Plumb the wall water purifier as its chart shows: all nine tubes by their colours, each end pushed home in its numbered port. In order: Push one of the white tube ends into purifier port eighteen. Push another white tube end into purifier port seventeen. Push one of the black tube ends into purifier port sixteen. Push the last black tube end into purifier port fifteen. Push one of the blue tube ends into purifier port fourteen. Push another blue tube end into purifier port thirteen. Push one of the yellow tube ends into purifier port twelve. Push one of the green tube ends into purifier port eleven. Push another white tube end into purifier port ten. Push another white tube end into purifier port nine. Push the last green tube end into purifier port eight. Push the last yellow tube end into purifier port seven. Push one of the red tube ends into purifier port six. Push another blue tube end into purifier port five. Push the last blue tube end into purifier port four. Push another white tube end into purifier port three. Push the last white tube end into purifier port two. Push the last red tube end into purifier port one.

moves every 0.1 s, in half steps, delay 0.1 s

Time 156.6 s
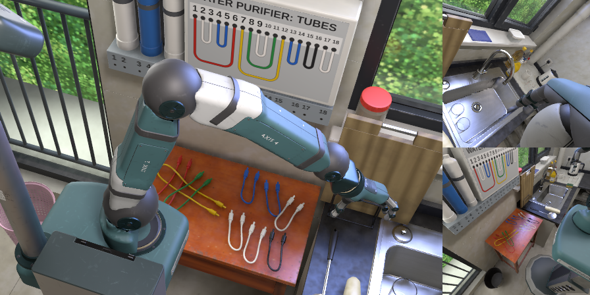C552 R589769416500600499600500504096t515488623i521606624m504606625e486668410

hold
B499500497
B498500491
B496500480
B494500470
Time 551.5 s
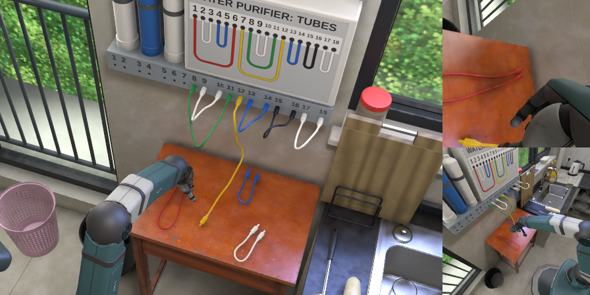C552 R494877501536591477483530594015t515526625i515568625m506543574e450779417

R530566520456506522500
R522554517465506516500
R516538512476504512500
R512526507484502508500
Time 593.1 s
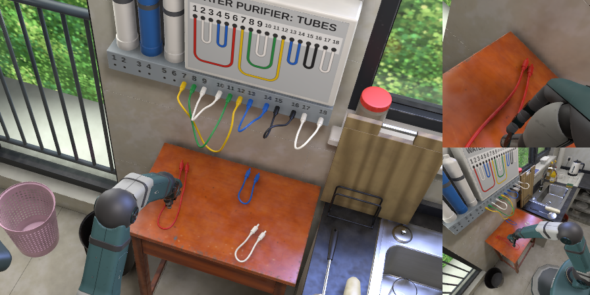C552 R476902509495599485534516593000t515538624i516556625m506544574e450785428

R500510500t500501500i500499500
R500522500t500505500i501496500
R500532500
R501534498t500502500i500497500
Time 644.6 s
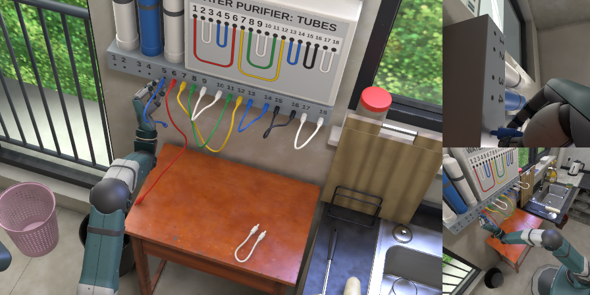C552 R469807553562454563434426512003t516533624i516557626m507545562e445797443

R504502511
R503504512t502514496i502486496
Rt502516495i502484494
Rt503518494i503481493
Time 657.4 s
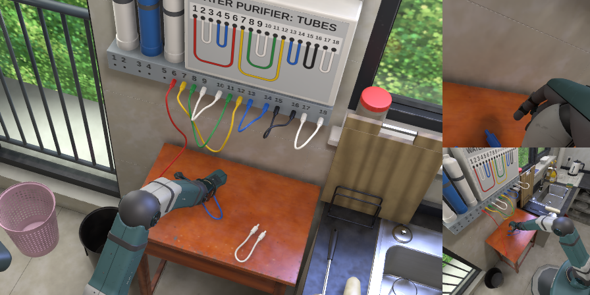C552 R510897524489594533577487562036t515512625i515582625m506543574e463792431

R500496493511512508500t500505500i500494500m500500499
R502494491516514509500t500503500i500495500m500500501
R503494490516514509500t500504500i500495500
R501492488516514509500t500504500i500497500m500500501
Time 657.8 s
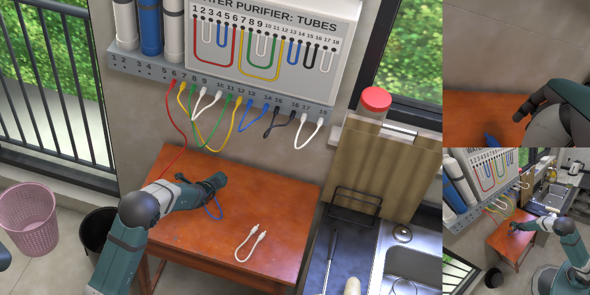C552 R510896523488590542582486555030t515515625i515577625m506543574e463792431

R501492488516514509500i500495500
R501494488517514510500t500504500
R501496488517514510500t500504500i500495500
R500498487519516512500t500505500i500496500
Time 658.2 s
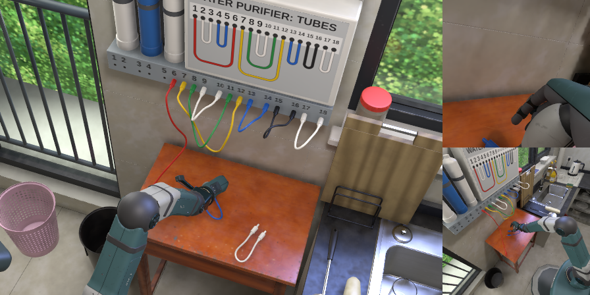C552 R510894521487584553589486544024t515519625i515573625m506543575e463790429

R500500487522516511500t500505500i500495500
R499508484526518515500t500505500i500496500
R500520480531522519500t500505500i500496500
R501536478536524522500t500506499i500494499m500500499
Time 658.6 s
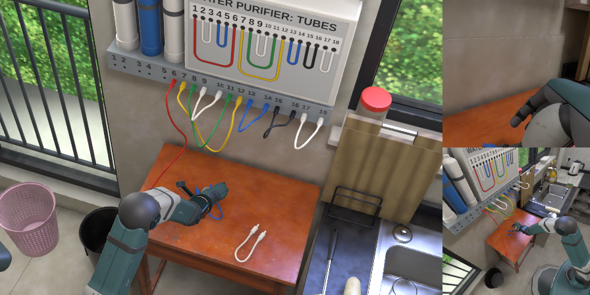C552 R510895519487572568594488531016t516525625i515568626m506543575e463790429

R501546478537522523500t500502500i500499500
R500548480534520521500
R500542483528516519500
R501532488522510514500m500500501
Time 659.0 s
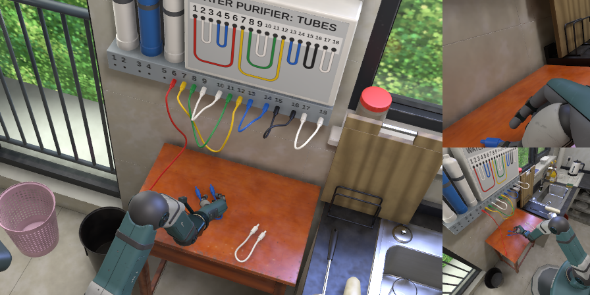C552 R510903515489549586599499513012t516527625i516566625m506543574e469800436

R500522493516508509500
R499512494509504504500
hold
hold
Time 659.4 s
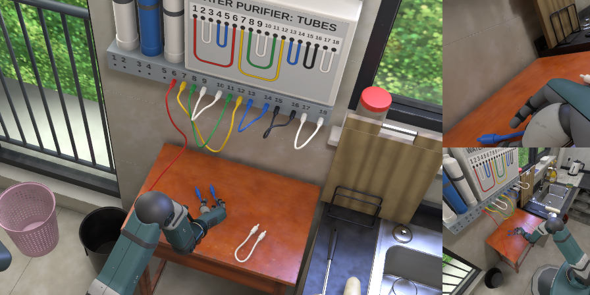C552 R510906514490542590599502510012t515527625i516566626m506543575e471803439

hold
R502500511
R505502524500498503500
R505504539499498502500
R507504548500496500500
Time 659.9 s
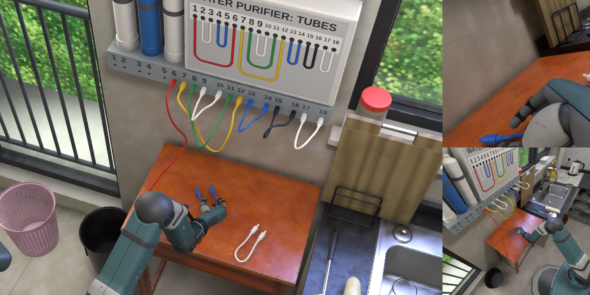C552 R511906516489542590599503511012t515527625i516566626m506543575e471804439

R505512546500496497500
R504520538
R501522526500498500500
R499518514
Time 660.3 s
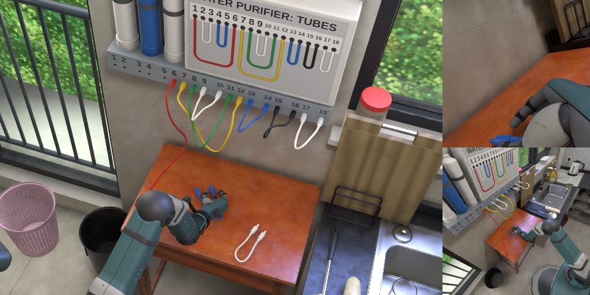C552 R512909526487542590599502513012t515527625i516566626m506543575e471810444

R498514509
R500512507
R501508506500500500500
hold
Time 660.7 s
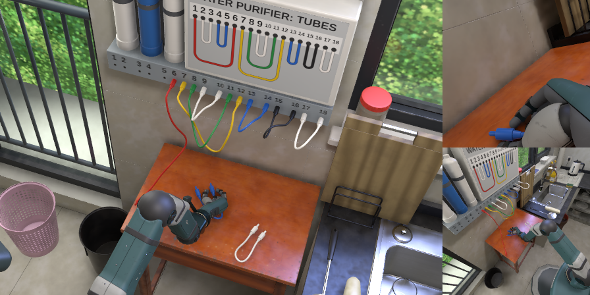C552 R512912528486542590599502514012t515527625i516566625m506543574e472812445

Ri499500500m500501500
Rt499501500
Rt499501499i499501500
Rt500502500i499500500
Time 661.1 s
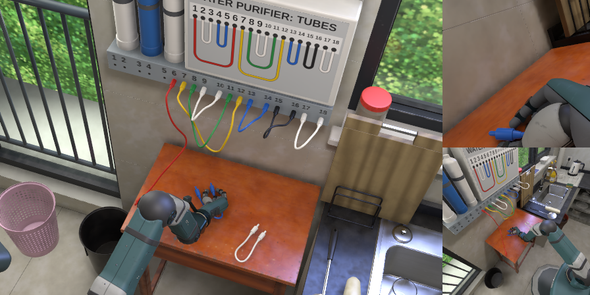C552 R512912528486542590599502514012t516527625i516565625m506544573e472812445

Rt500506500i500496500m500500501
Rt500505500
Rt500505500i500495500
Rt499505500i500495500
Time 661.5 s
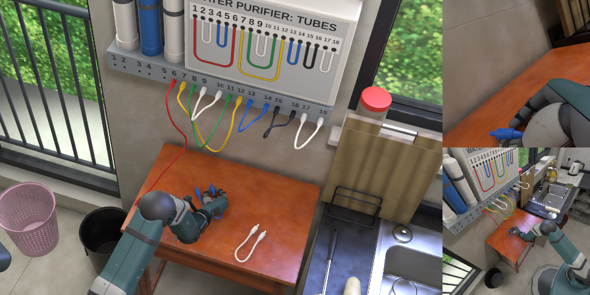C552 R512912528487542590599502514007t516532625i516563626m506543574e472812445

Rt499505500i500494500
Rt500502499i500497499
Rt500509497i501490497m500500499
R497506500t501515495i502484495m500500497
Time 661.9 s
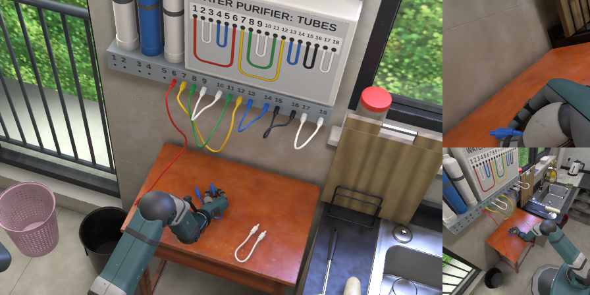C552 R512912528487542590599502514003t516534625i516561626m506543574e472812445

Rt501518494i503481493m500500497
Rm500500497
Rm500500497
Rm500500497
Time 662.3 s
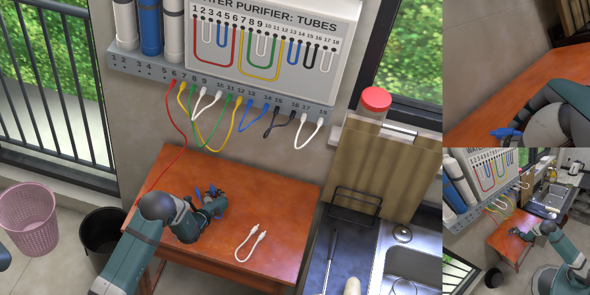C552 R512912528486542590599502514001t516535624i516559626m506544571e472812445

R498500499m500500497
R498492499
R500484500m500500497
R500476500502500501500t501513496i502487496m500500497
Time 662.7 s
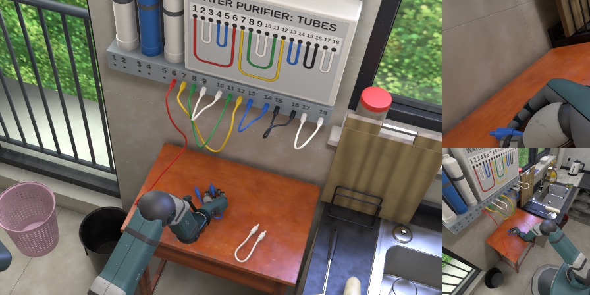C552 R511911528486542590599502514001t516535625i516559626m506544568e472812445

R500476500t500509498i501491498m500500497
R500478500m500500497
R500484500i501490497m500501498
hold
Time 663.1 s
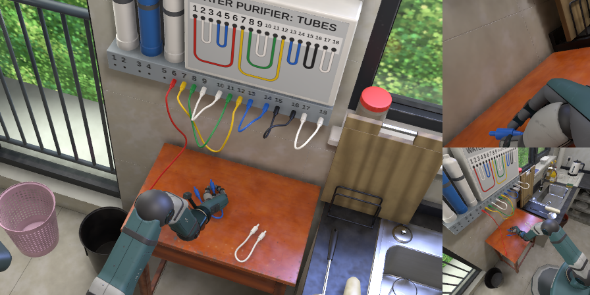C552 R512906528486541590599503514002t515535625i516560626m507544564e470808443

hold
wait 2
R498498499t501513496i502488496
R498496496
R496490492501500498500t501514496
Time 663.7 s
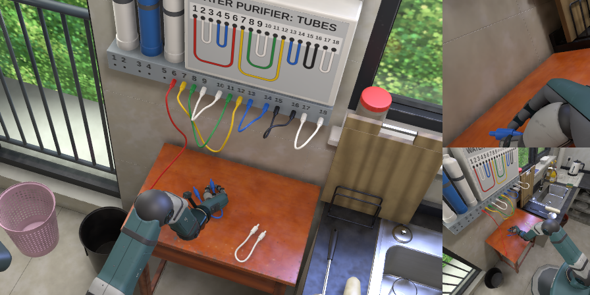C552 R511906528486541590599503514003t515535625i516559626m507545563e470807442

R494484488501498496500
R489474482499498492500
R484466475500496487500
R476454469500494483500
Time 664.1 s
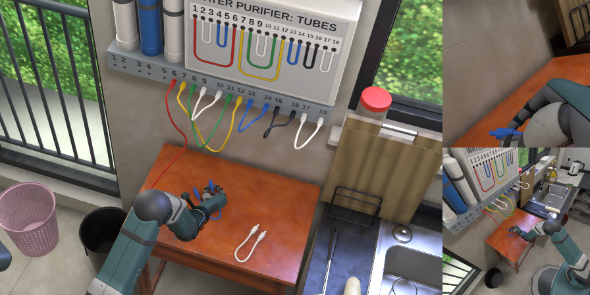C552 R510903526487542590599500515002t515535625i516560626m507545563e469804441

R469446464500492477500t501514495i502486495
R462434461499490469500t502516494i503483494
R455426461499488464500t502519493i503481493
R445420463500486457500t502521492i503479491
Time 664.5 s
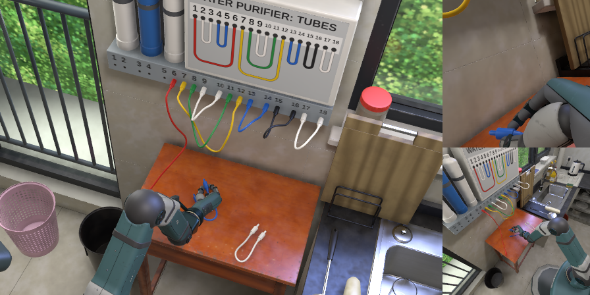C552 R504892518489544589597484520002t515535625i516560626m507545563e465796434

R439420468499484452500t502523491i503477490
R433420476501484446500t503525490i505475489
R429422484502484441500
R425426496503484437500t505524490
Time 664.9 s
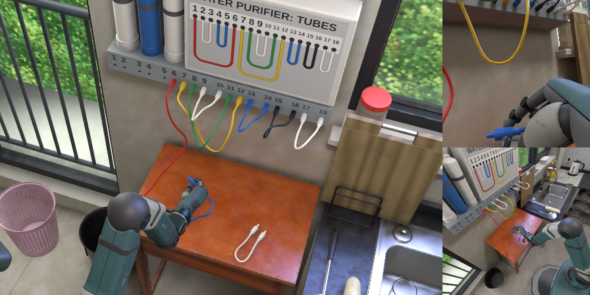C552 R493876511496548588584454529000t513537624i524558626m507545563e457785425

R424432505504484435500
R422438514505486434500
R420442520508488433500
R420444522511490433500
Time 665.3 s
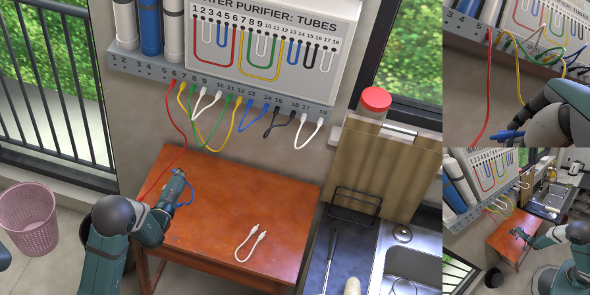C552 R479861511509546588551422536001t510535624i516558625m507545563e449781420

R421446528514494432500
R426446532516498432500
R431444535520502435500
R440440540521508436500
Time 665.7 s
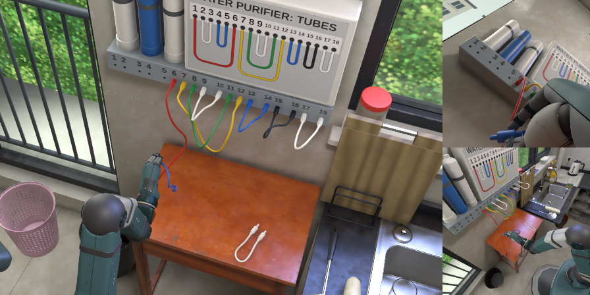C552 R465850517525532592507405531001t510535624i516558625m507545563e444781421

R449440541522512439500
R462436547524518443500
R476432552524522448500
R492430557523526453500
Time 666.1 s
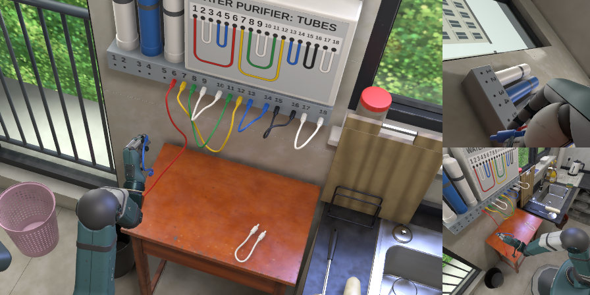C552 R456836525541504591467407519001t510535624i516558625m507545563e441783426

R504430558520528457500
R515434556518528463500
R523440555515526471500
R529448552513524477500
